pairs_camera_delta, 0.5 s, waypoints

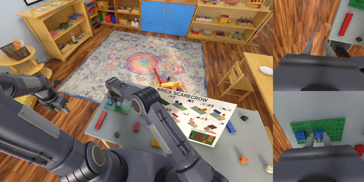R -139 96 862, 0 62 79, 95 25 -19, 31. L -414 110 655, -1 62 78, 98 15 -11, 45. Base. Camera 768, 0 -62 -78

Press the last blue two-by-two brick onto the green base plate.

R: position x=+0 y=+6 z=+8 grip=-14 | L: position x=+1 y=+1 z=+0 rotation rx=+0.0 ry=-0.1 rz=+0.0 | base forward=+0 left=+0 turn_left=+0.0
